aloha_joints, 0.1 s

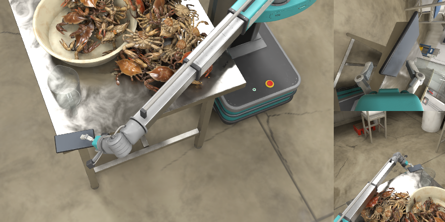R joints 62 282 284 -46 -81 -9, 425 -1020 2, -55 -47 -69, -52 -45 73, 70. Torso joints 496. Camera 1167 -1075 1662, -41 21 -89, 40 92 3
[1.090, 0.282, 0.284, -0.801, -1.409, -0.159, 1.00, 0.496]

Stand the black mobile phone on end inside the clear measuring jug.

[1.091, 0.282, 0.284, -0.799, -1.410, -0.159, 0.43, 0.498]
